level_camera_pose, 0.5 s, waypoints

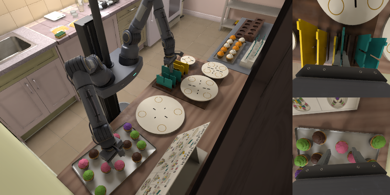R -182 895 409, 14 99 -10, -58 0 -81, 69. L 150 893 1096, 15 98 -9, -54 0 -84, 4. Base. Camera 988, -3 73 68, 100 4 0
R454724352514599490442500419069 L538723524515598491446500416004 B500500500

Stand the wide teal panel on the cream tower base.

L537696521513598487426500433000
